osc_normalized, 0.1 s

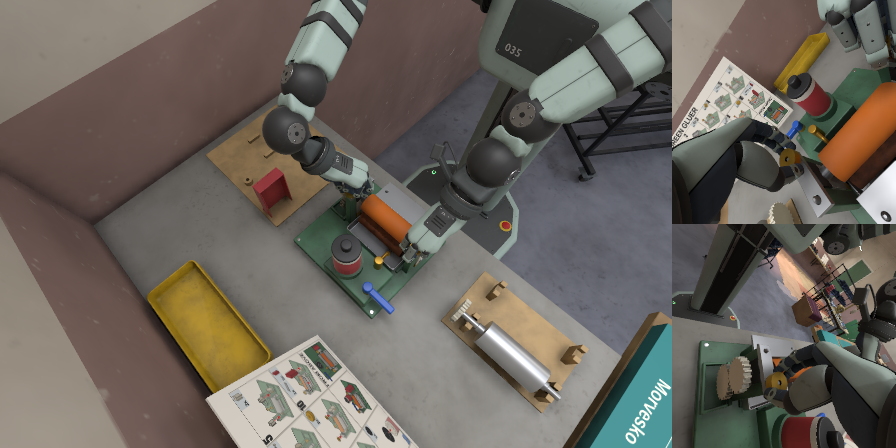R 541 -83 147, 1 0 -100, -65 76 -1, 18, tips 14 24 104, 19 55 105, 5 55 105, -8 36 47. L 539 86 145, 0 -1 -100, -100 3 0, 18, tips 14 -24 104, 21 -54 105, 4 -56 105, -9 -36 47. Base. Camera 779 165 715, -26 -34 -90, -72 69 -5

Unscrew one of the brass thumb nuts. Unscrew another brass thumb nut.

[0.003, 0.005, 0.007, 0.000, 0.002, 0.332, 0.92, 0.000, 0.000, 0.000, 0.000, 0.000, 0.000, 0.000, 0.000, 0.000, 0.000, 0.000, 0.000, -0.003, 0.005, 0.000, 0.002, 0.004, 0.327, 0.92, 0.000, 0.000, 0.000, 0.000, 0.000, 0.000, 0.000, 0.000, 0.000, 0.000, 0.000, 0.000, 0.000, 0.000, 0.000]
